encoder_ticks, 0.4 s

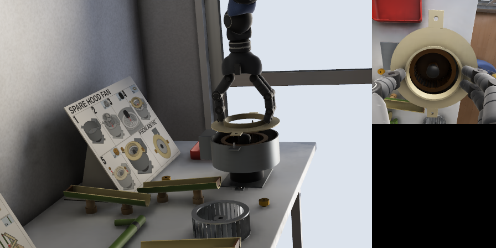R joints 132 41 -127 109 -74 26 -39, 728 -293 983, 0 0 -100, -99 -17 0, 111, tips 0 -69 177, 15 65 178, -15 65 178. Torso joints 540. Base. Camera 37 1237 1412, 48 -84 -26, -87 -48 -9
3549,2520,607,3286,1203,2344,1609,111,0,-69,177,15,65,178,-15,65,178,540,0,0,2048

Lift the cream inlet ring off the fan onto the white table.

3613,2587,548,3260,1156,2360,1402,96,0,-52,178,15,51,178,-15,54,179,539,0,0,2048
